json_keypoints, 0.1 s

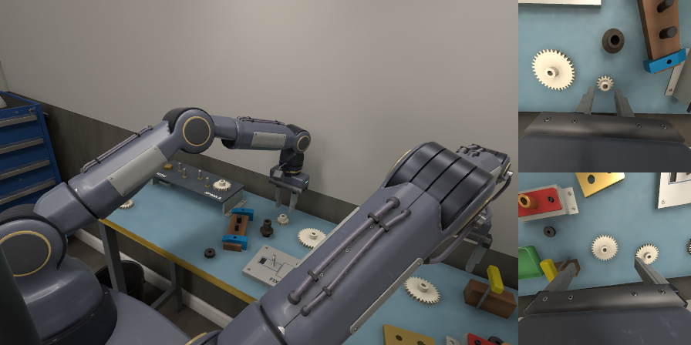R 613 -400 128, 0 0 -100, 0 100 0, 110. L 645 11 64, 0 0 -100, 0 100 0, 37. Base. Camera -49 -303 561, 76 46 -46, 55 -83 7
{"right": {"points": [613.4, -400.2, 247.7, 613.1, -465.1, 127.6, 613.1, -335.1, 127.7]}, "left": {"points": [645.0, 10.9, 183.8, 644.7, 39.3, 63.8, 644.4, -17.4, 63.8]}, "base": [0.0, 0.0, 0.000]}

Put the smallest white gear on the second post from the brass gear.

{"right": {"points": [613.1, -400.4, 247.6, 613.0, -465.4, 127.6, 613.0, -335.4, 127.6]}, "left": {"points": [644.8, 11.4, 177.0, 644.6, 39.8, 57.0, 644.5, -17.0, 57.0]}}
